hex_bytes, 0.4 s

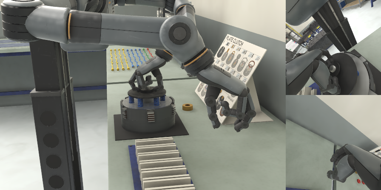R 171 292 728, -1 100 1, 98 1 -20, 29, tips 17 24 124, 26 70 125, 6 70 125, -13 40 67. L 1 367 1229, 0 100 0, 99 0 13, 28, tips 17 -17 108, 27 -78 109, 6 -45 63, -14 -42 56. Base. Camera 493, -1 29 96, 100 4 0

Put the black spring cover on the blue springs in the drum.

800800800800800800B26800800800800800800800800800800800800800800800800800800A8A7FF82181A8017D683C800800800800800800800800800
